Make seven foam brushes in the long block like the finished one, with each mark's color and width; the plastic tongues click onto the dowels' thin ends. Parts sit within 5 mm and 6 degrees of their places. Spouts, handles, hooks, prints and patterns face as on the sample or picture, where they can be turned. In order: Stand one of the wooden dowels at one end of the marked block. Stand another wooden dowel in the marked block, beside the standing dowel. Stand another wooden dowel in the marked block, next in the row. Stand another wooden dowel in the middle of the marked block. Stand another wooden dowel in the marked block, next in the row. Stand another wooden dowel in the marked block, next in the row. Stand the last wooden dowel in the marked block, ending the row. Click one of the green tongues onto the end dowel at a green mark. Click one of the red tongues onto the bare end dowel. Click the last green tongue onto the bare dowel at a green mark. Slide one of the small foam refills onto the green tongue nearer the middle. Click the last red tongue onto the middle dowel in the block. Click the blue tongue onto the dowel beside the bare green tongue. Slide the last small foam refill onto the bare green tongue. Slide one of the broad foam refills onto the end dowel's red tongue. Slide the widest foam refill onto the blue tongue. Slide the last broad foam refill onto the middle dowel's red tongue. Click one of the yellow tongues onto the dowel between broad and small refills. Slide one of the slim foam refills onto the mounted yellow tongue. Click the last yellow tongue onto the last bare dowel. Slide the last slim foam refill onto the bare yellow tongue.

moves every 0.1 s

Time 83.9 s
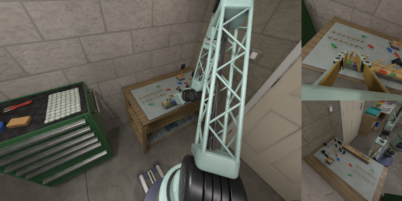C544 R542676442467569564580485558036e572502391

R490469502495491483500
R486474504494490483500
R481481506494490484500
R478487506494489484500
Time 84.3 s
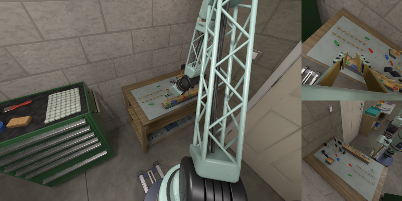C544 R535666444475580554565473571036e555483377

R475493507493489484500
R472498507492489485500
R471503508492489485500
R471509508492490485500
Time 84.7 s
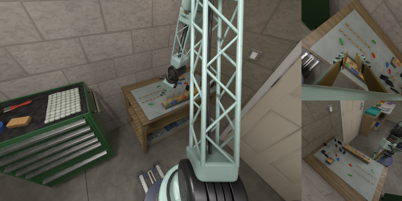C544 R525666447484589543548469582036e538478373

R471513507491490486500
R472518507491490486500
R474522509490491486500
R474525508490491486500
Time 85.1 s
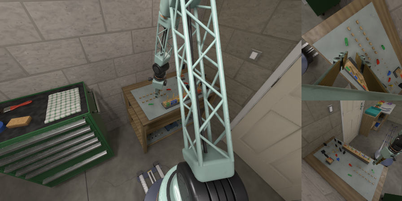C544 R512675450500597526527475593036e521484378

R475527509489491486500
R476531507489492486500
R476533507489493486500
R480532506490493486500
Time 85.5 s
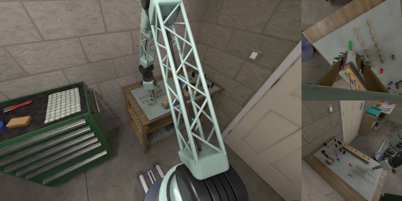C544 R502688453518598510512488599036e504499389

R487526504490494487500
R495520501491496488500
R499513500494498491500
R500508500496498494500
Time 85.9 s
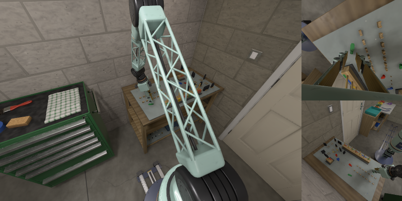C544 R499696453533595498505500600036e493514396

R500503499
hold
hold
hold
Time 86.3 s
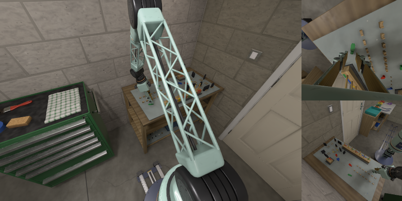C544 R499696453534594498504500600036e491516397

hold
R500501500
R500505500
R500509501
R500514501
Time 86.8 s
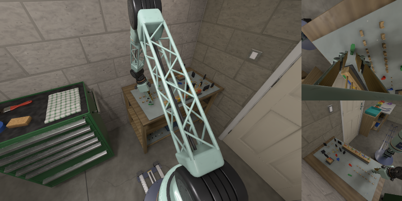C544 R499698453534594498505500600036e491517398

R500517500
R500516500500499500500
R500511500
R500506500
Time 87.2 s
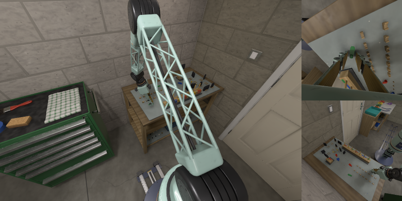C544 R499704453534594498504501600036e490522400

R500504500
hold
hold
hold
R500500500500500500464
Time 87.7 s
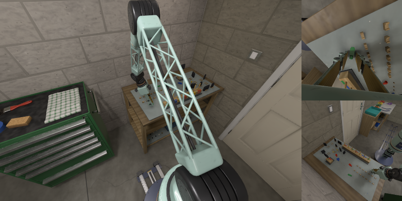C544 R499705453534594498504500600036e490523400

hold
hold
hold
hold
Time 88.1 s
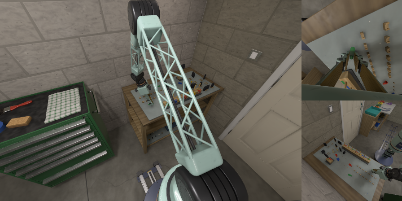C544 R499705453534594498504500600019e490523400

hold
R500499500
R500497500
R500493500501500501500
R500489500502500503500
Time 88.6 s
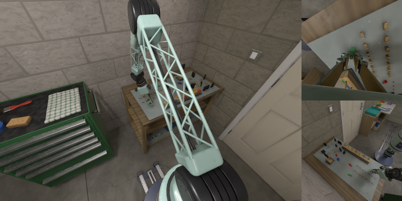C544 R499704453534594499504500600019e490521400

R503484499505500507500
R506480499509501511500
R509477498511502515500
R511476498511503516500
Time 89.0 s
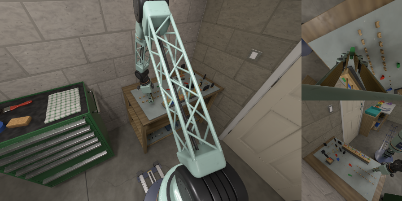C544 R501697453523597508505490599019e499508394

R513476497510503516500
R514476497510503516500
R514476498510504517500
R514477497510505517500
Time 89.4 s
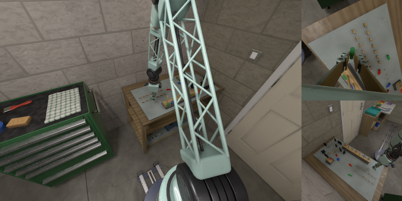C544 R506685452499597525515475596019e515494387

R514479495510505517500
R513480494510505516500
R513478496510506517500
R514479496510506517500
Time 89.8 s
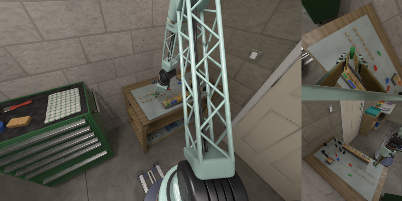C544 R512675451480589541530466589019e531487382

R516481497509506517500
R517483497509506518500
R518487497509507518500
R520490497508508518500
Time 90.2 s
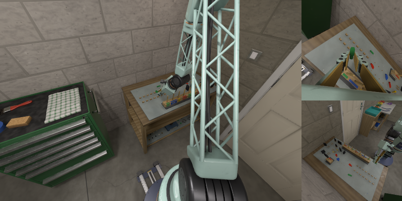C544 R519668449465576555547464580019e546487382

R522493496508508518500
R524497496507508518500
R525499496508508518500
R525500496507509518500
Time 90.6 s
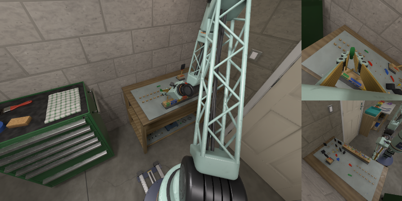C544 R527665447457562565563469571019e565496387

R525501497508509518500
R523503497508509517500
R521505497508509517500
R516506497508508518500
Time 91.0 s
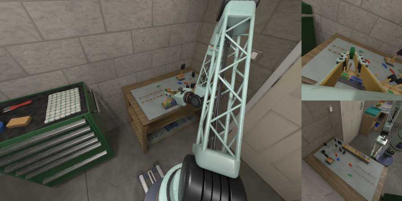C544 R538665445453543578580482558019e582512395

R511509499509507518500
R506514500509506518500
R503515501508505515500
R502511501507504511500
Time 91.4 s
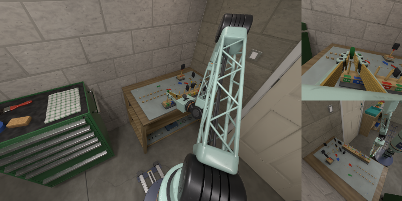C544 R541669445453523585587497549019e593537405

R500507500504502506500
hold
R500502500500500501500
hold
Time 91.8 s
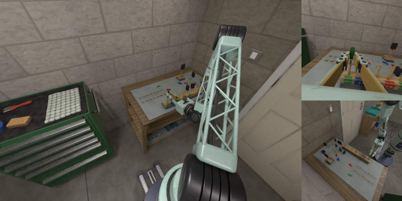C544 R541671445453517587588500547019e595545408

hold
hold
R500504500
R500507500
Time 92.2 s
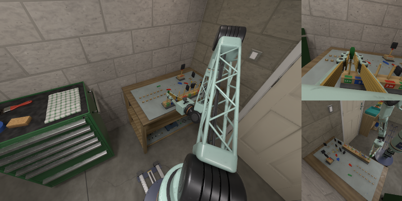C544 R541672445453517587588500547019e595546408

R500508500
R500507500
hold
hold
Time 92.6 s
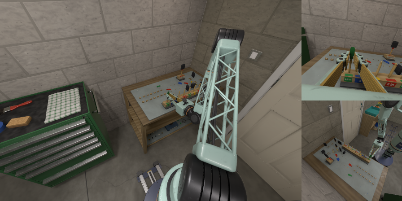C544 R541674445453517587588500547019e596549409

hold
R500503500
R500505500
R500507500
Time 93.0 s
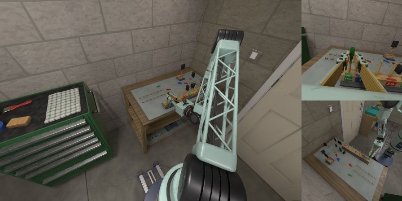C544 R541675445453517587588500547019e596550409

R500508500
R500507500
R500507500499500500500
R500505500
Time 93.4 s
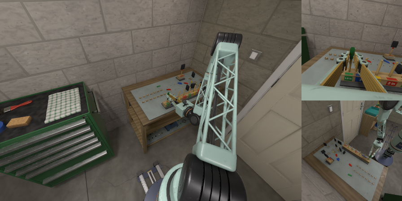C544 R541677445453515587588500547019e597554411

R500501500
R499498500
R499495501
hold
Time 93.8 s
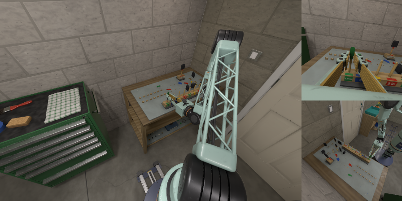C544 R541675445453517587588501547019e596551410

hold
hold
R500502500500500500523
R500504500
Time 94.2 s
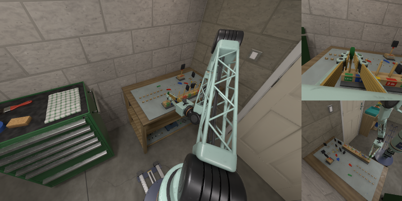C544 R541676445453517587588501547019e596550409

R500504500
hold
hold
R501499499
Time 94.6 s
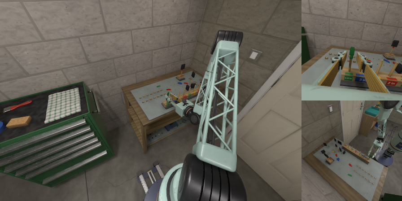C544 R541677445453517587588501547043e596552410

R501498498
R502495497
R503492494498500499500
R505488491496500498500
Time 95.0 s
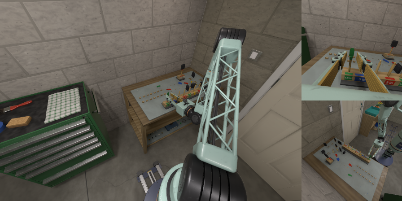C544 R542675443454518587588501547042e597549408

R504485492492501496500
R503483495489502495500
R501481496487502494500
R502481500488502493500
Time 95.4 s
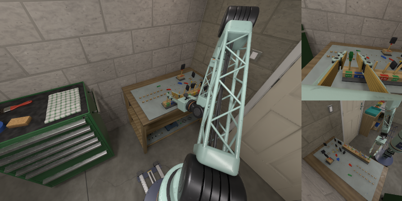C544 R543667441458534584589501545042e592527400

R501480504488502492500
R501481508488503492500
R501482512487505492500
R502485518487507492500
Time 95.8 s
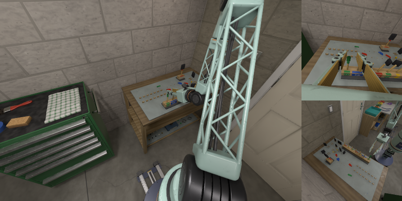C544 R544660444464549579591499541042e577501388

R503489524487508492500
R503494528487510494500
R503497533487512495500
R503499534488513496500
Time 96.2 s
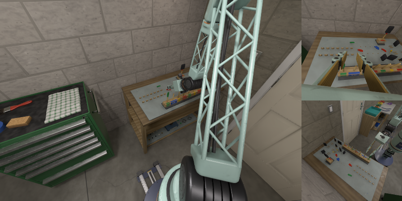C544 R545657455478565573595499530042e561485378

R504499535488514497500
R504500534488515499500
R502500534488516500500
R502503533488517501500
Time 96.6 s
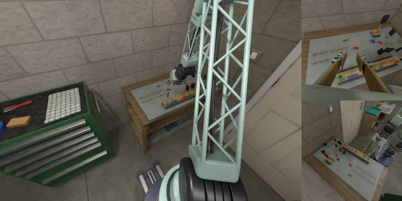C544 R547657470491577563599503510042e550481375

R502506531489517502500
R502509528489517503500
R502511526489517504500
R502513524490516505500
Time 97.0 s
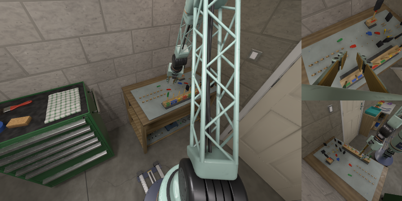C544 R548661483502588548598508482042e544485380

R503514522490516506500
R504516521490516506500
R504518519490516506500
R503519518491515507500
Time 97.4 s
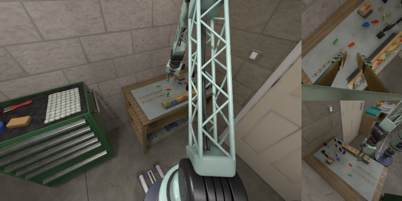C544 R549668491502595532590512458042e543495389

R502519518491515507500
R502518517491515508500
R501518517491514508500
R502518517491514509500
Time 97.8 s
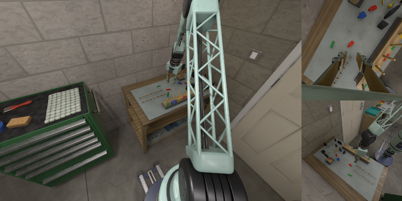C544 R549676498497598517577513437042e546507399

R502519518491514509500
R502519518491514510500
R501519518491514511500
R501519518491513511500
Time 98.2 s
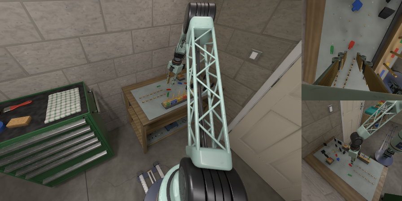C544 R550683506485599504560512421042e552525409

R502520518491513511500
R501519516491513512500
R501518513491512513500
R501517509490511513500
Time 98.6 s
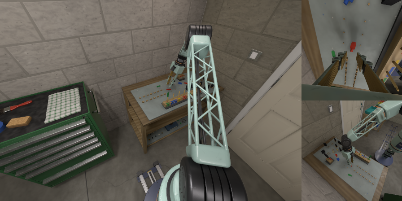C544 R550691512469595492543506410043e560547418

R500516505490510514500
R500513502491509513500
R500509500494506510500
R500505500497504507500
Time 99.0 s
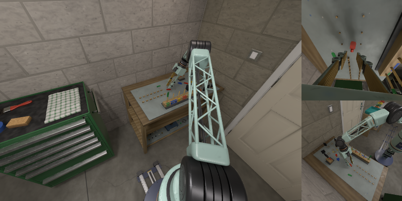C544 R550695513456588485533500405042e568566422

R500503500
hold
R499500500500500500500
hold
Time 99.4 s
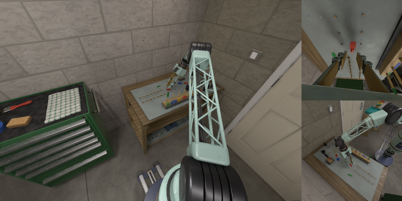C544 R550696513453587485531500405042e569569423

hold
hold
R500504500
R500509500
R500515500
